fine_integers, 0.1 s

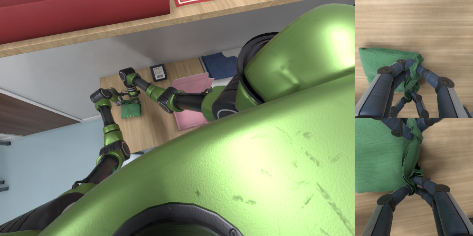R 602 -2 845, 15 10 -98, 94 -33 11, 0, tips 0 -6 146, 12 6 147, -12 5 147. L 645 94 849, -4 -11 -99, 91 -41 1, 1, tips 0 11 146, 12 -8 148, -12 -6 147. Base. Camera 79 -29 1670, 26 -18 -95, -56 -83 0
60234,-232,84451,25431,18138,2757,0,0,-609,14618,1151,646,14722,-1152,451,14738,64469,9418,84882,25771,16608,-1497,63,0,1108,14594,1152,-757,14753,-1151,-573,14713,0,0,0

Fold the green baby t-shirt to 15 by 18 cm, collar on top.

59634,-49,85999,24847,17823,3324,0,0,2069,12941,1152,-1493,13579,-1152,-1750,13538,63761,9676,86430,25774,16604,-1493,0,0,-1603,13052,1152,1492,13580,-1152,1496,13568,-1,3,0
